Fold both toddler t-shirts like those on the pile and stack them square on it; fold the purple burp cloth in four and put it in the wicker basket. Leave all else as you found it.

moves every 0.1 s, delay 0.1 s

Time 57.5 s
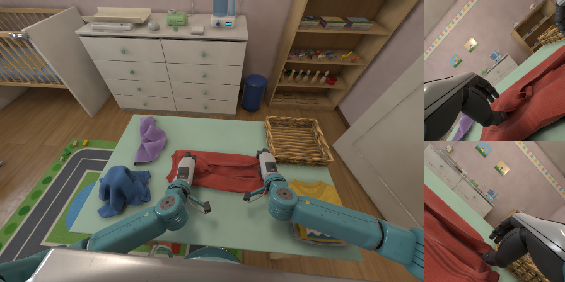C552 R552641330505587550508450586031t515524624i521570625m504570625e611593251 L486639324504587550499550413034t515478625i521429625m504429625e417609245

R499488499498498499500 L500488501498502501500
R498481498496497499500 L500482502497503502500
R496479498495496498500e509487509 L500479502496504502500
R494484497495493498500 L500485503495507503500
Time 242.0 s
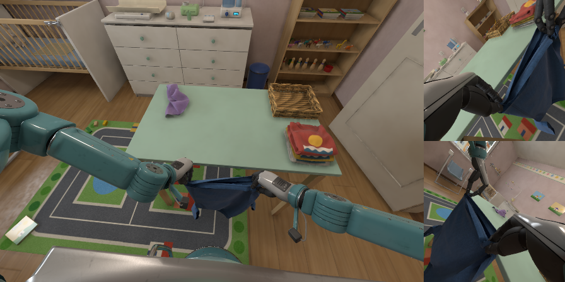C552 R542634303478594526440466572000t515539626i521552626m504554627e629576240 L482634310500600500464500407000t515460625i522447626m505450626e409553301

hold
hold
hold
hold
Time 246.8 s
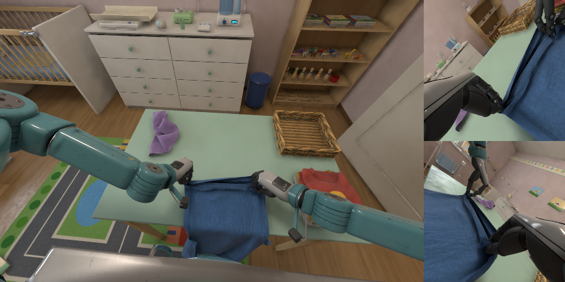C552 R542635303478594526440466572000t515539626i521552626m504554627e629576239 L482634310500600500464500407000t515460625i522447626m505450626e409553300

hold
hold
hold
hold
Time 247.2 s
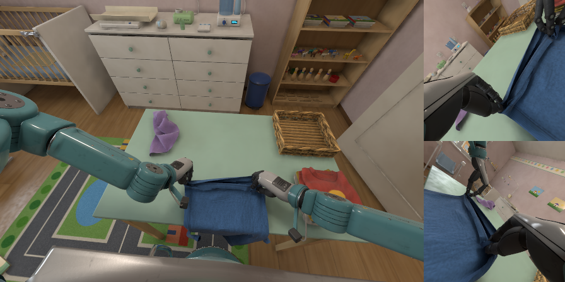C552 R542634303478594526440466572000t515539626i521552626m504554627e629576239 L482634310500600500464500407000t515460625i522447626m505450626e409553301

R500500500500500500500 L500500500500500500500
hold
hold
hold
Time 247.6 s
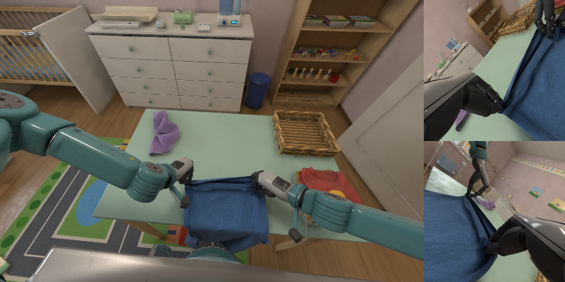C552 R542634303477594526439465572000t515539626i521552626m504554627e629576240 L483634310501600500464501407000t515460625i522447626m505450626e409553301

hold
hold
hold
hold
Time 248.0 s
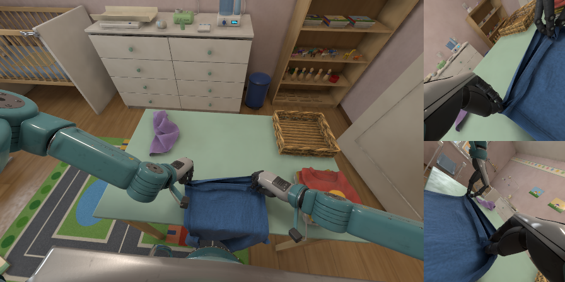C552 R542634303477594526439465572000t515539626i521552626m504554627e629576240 L483634310501600500464501407000t515460625i522447626m505450626e409553301

hold
hold
hold
hold
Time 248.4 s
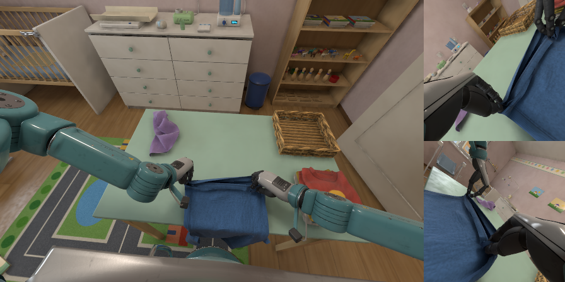C552 R542634303477594526439465572000t515539626i521552626m504554627e629576240 L483634310501600500464501407000t515460625i522447626m505450626e409553301

hold
hold
hold
hold
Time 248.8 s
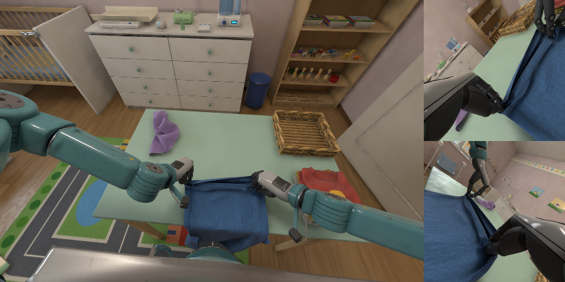C552 R542634303477594526439465572000t515539626i521552626m504554627e629576240 L483634310501600500464501407000t515460625i522447626m505450626e409553301

hold
hold
hold
hold
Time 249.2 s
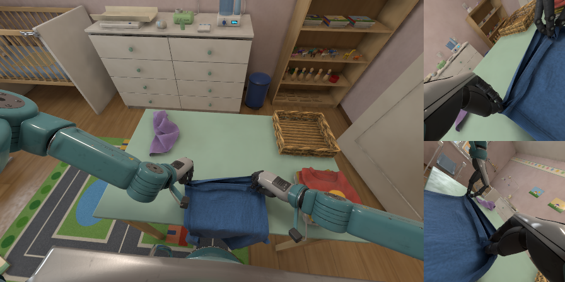C552 R542634303477594526439465572000t515539626i521552626m504554627e629576240 L483634310501600500464501407000t515460625i522447626m505450626e409553301

hold
hold
hold
hold
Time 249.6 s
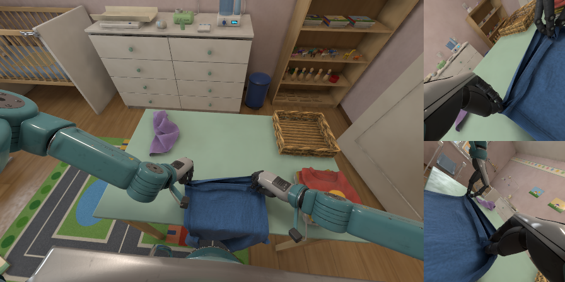C552 R542634303477594526439465572000t515539626i521552626m504554627e629576240 L483634310501600500464501407000t515460625i522447626m505450626e409553301

hold
hold
hold
hold
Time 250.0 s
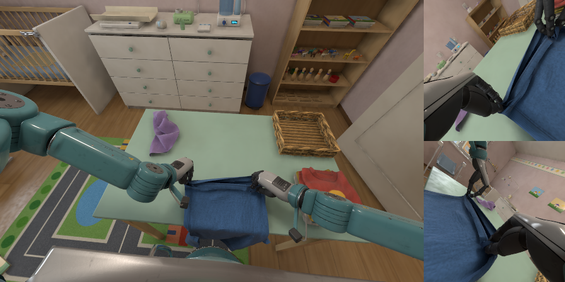C552 R542634303477594526439465572000t515539626i521552626m504554627e629576240 L483634310501600500464501407000t515460625i522447626m505450626e409553301

hold
hold
R501501504 L498501503
R501501508 L498502507
R501502512 L498502511501500500500
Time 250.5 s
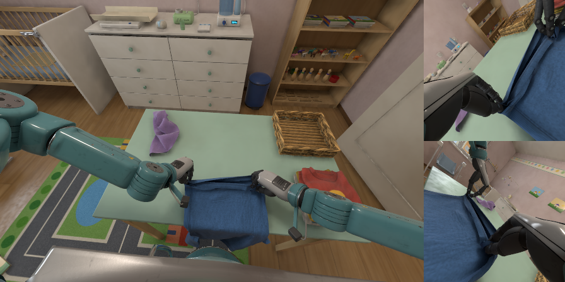C552 R542634304477594526439465572000t515539626i521552626m504554627e629576240 L483634311501600500464501407000t515460625i522447626m505450626e409553301

R501502516500502500500 L498502515502500500500
R501502520 L497502519502500500500
R501502523501502500500 L497503521502500500500
R501503524501502500500 L497503522503499500500e501495502
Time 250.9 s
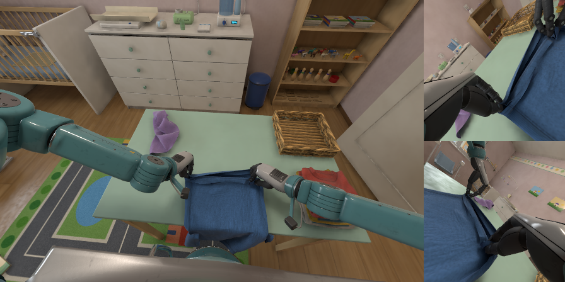C552 R542635311477594526440465572000t515539626i521552626m504554627e627577244 L482634317502600503464503407000t515460625i522447626m505450626e408552301

R502503524501502500500 L497503522e502496502
R502502524501502500500 L498503522502500499500e500499500
R502502524 L498503522502500499500
R502503524500502500500 L498503522503500500500
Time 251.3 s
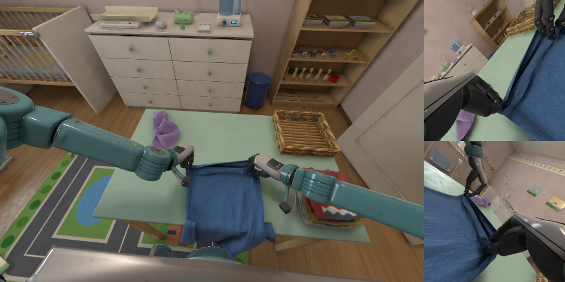C552 R542635320477593528441464572000t515539626i521552626m504554627e624578250 L482635327503600506465507407000t515460625i522447626m505450626e409551301

R502503524500503500500 L498503522503500500500
R502503523 L498503522
R502503523501502500500 L498503522502500500500e504500502
R503503524501502500500 L498503522503499500500e505499503
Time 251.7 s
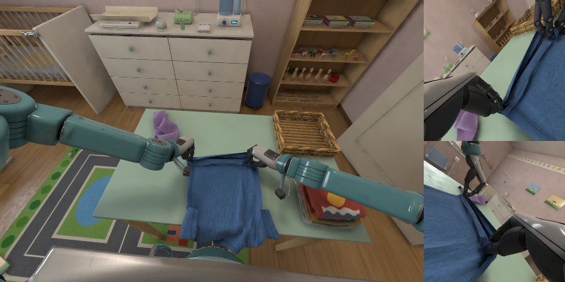C552 R542636330477593528442464573000t515539626i521552626m504554627e622578256 L482636336504600509465510407000t515460625i522447626m505450626e410552302

R503503524 L498504522503499500500e505500503
R504503524501502500500 L499504522502500499500
R504503523501503500500 L499503523502500499500
R504503523 L499503522503500500500
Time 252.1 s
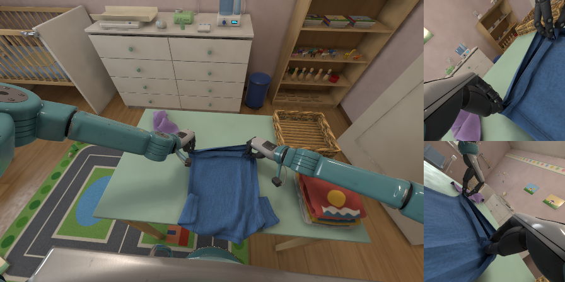C552 R542637340477592530444462573000t515539626i521552626m504554627e618577262 L483637346506599513466514407000t515460625i522447626m505450626e412551303

R503503523 L499504522503500500500
R504503524500502500500 L499504522503500500500
R504503524500503500500 L499504523503500499500e507503502
R504503524501503500500 L499504523503499499500e508503502
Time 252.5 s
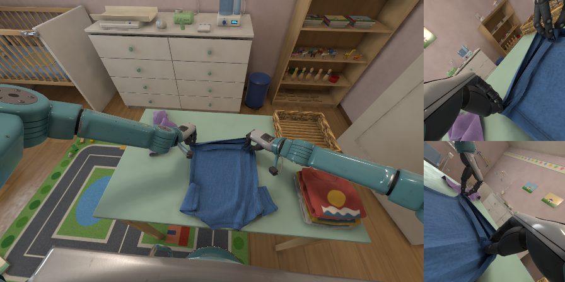C552 R543637350477592531445461574000t515539626i521552626m504554627e615576268 L483638355507598517466518408000t515460625i522447626m505450626e414553304

R504504523 L499504522503499500500e508505502
R504504523500503500500 L499504522504500500500e508506502
R504504523 L499504523504500499500
R504504523 L498503523503500499500
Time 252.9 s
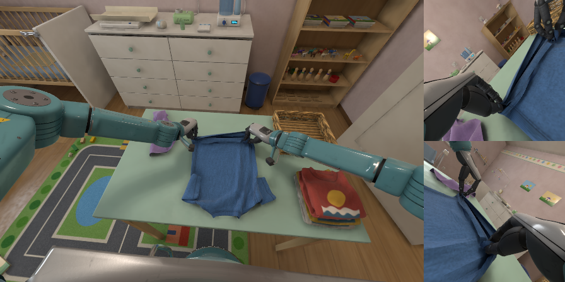C552 R544639359477592532447461575000t515539626i521552626m504554627e610575274 L484639365508597521466523409000t515460625i522447626m505450626e418555305

R504504524501502499500 L499504522503500500500
R504504524501503500500 L499504522503500500500
R505504523 L499504523503499500500
R504503521 L499504521503499500500
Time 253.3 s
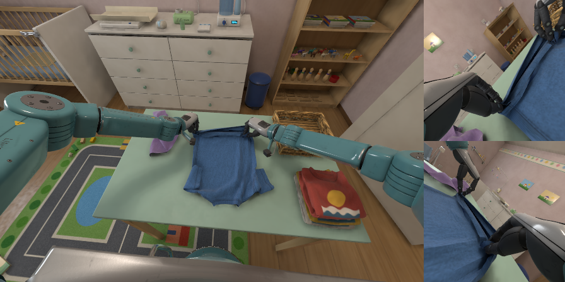C552 R545640369477591533449460576000t515539626i521552626m504554627e603572281 L485640374510596525466527410000t515460625i522447626m505450626e422558305

R504503518500502499500 L498503518503500500500
R504503514 L498502513502500500500
R503502510500502499500 L498503509502500500500
R503502506 L498502505
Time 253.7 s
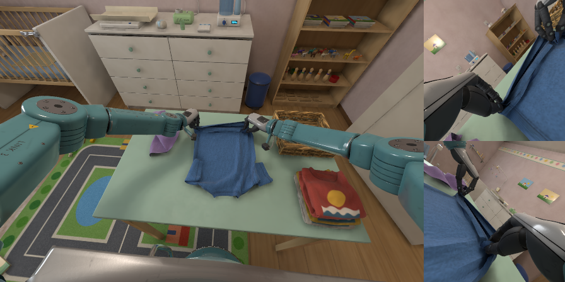C552 R545641376477591534449459576000t515539626i521552626m504554627e596569287 L486640381511595528467530411000t515460625i522447626m505450626e427561306

hold
hold
hold
L496502501
R503501501500501500500
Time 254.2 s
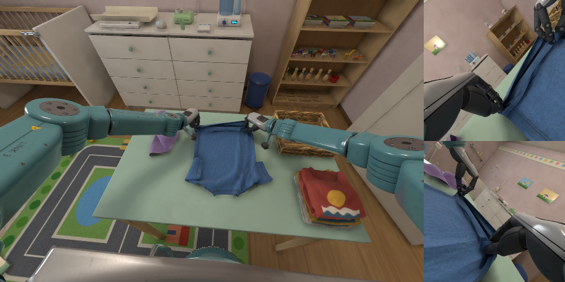C552 R545641376478591534450460576000t515539626i521552626m504554627e594569288 L486640382511595529467531411000t515460625i522447626m505450626e427562306

hold
hold
R502501500
R501501498 L496501498 B501499500
R500502496 L494501496 B504498500
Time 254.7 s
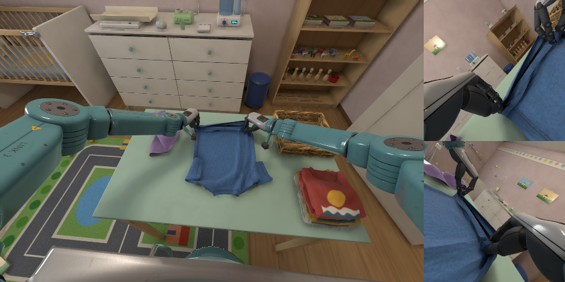C552 R545641376477591534450459576000t515539626i521552626m504554627e594569288 L486641382511595529467531411000t515460625i522447626m505450626e427562306

R499502494 L493501494e493497499 B507497500
R498502492 L492503491e491497498 B510496499
R496502490 L490502490 B511495499
R496502488 L489502489 B512495500
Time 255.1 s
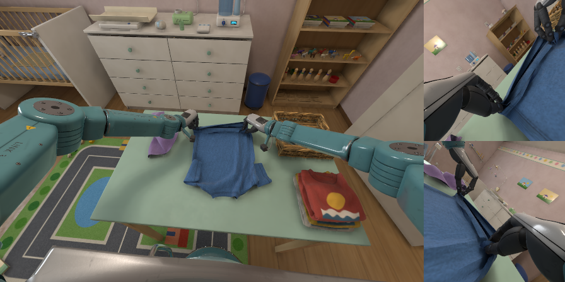C552 R544641374477591534450459576000t515539626i521552626m504554627e597571285 L484641379511595529467531411000t515460625i522447626m505450626e425562305

R495501488 L490501488 B512495500
R496501489 L490501488 B512495499
R497502490 L490502490 B510496499
R498502492 L492502492 B508496500
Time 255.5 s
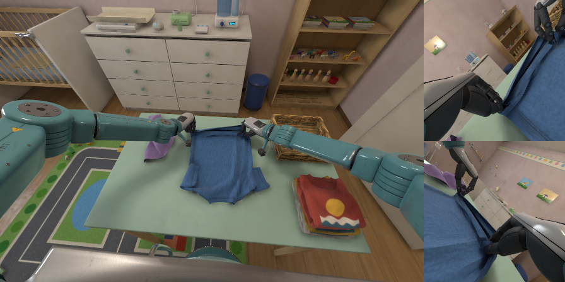C552 R541641369477591534450459576000t515539626i521552626m504554627e600575281 L481641374511595529467531411000t515460625i522447626m505450626e419561303

R499501495 L493502494500499501500 B506497500
R501502497 L495501496
hold
hold
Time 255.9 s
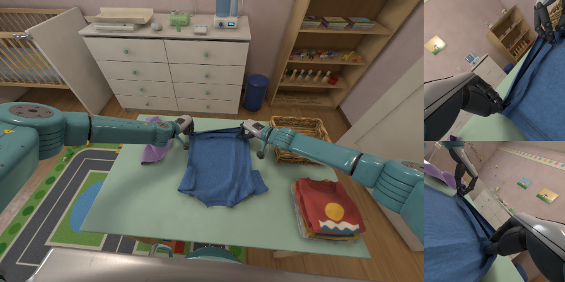C552 R539641366477591534450459576000t515539626i521552626m504554627e601577279 L479641372511595529467531411000t515460625i522447626m505450626e416561302

R502501500
hold
hold
hold
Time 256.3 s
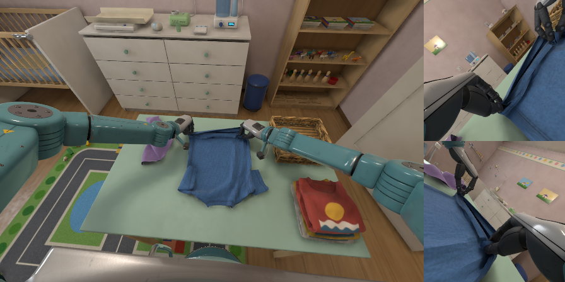C552 R539641366477591534450459576000t515539626i521552626m504554627e601577279 L479641372511595529467531411000t515460625i522447626m505450626e416561302

R500501500499500499500 L500501500499500500500
R500502500498500499500 L500502500
R501503501497501498500 L498504500498500501500
R501505500495501497500 L498506500497500502500
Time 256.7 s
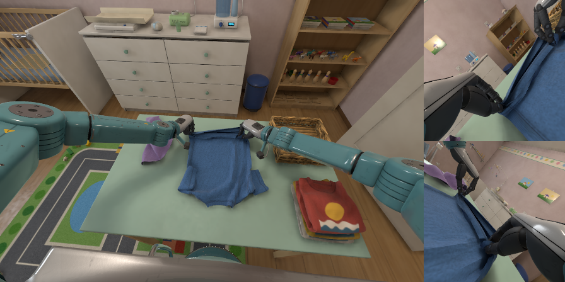C552 R539641366477592533449460576000t515539626i521552626m504554627e601576280 L480641372512595528467531411000t515460625i522447626m505450626e417561302

R501505501494501496500 L498506501496499502500
R502506501494501495500 L498507501496499503500
R502506501494501495500 L498506501496500503500
R502505501495501496500 L498506500497500502500
